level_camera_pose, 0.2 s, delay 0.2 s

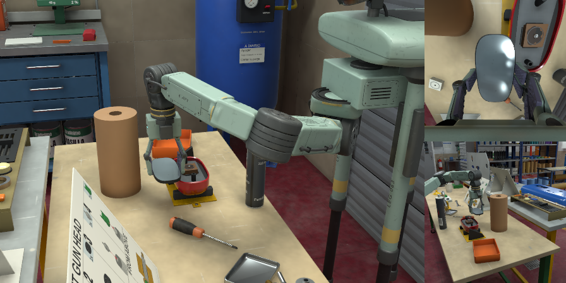R -121 573 1165, 1 100 0, 97 -1 25, 70. Base. Camera 690, 0 39 92, 100 -1 0
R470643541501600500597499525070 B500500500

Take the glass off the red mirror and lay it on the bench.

R457651522500600500597500526059
